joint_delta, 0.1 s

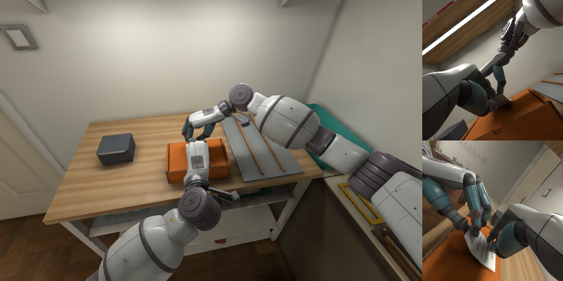R joints 83 38 -55 86 108 -63 -58, 764 -49 104, 2 35 -94, 3 94 35, 0, tips 21 50 152, 30 64 154, 6 63 154. L joints 52 20 -57 120 -44 -70 64, 694 -59 116, 76 -2 -65, -65 0 -76, 0, tips 22 -50 153, 30 -66 154, 6 -67 154. Torso joints 418. Base. Head -11 42. Camera 225 -16 597, 73 -14 -67, -19 -98 0

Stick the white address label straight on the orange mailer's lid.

R500499500500500500500500t501502500i500498499m500500500 L502495495496492487503500t501494498i500506498m500503498 B500500500 E499500
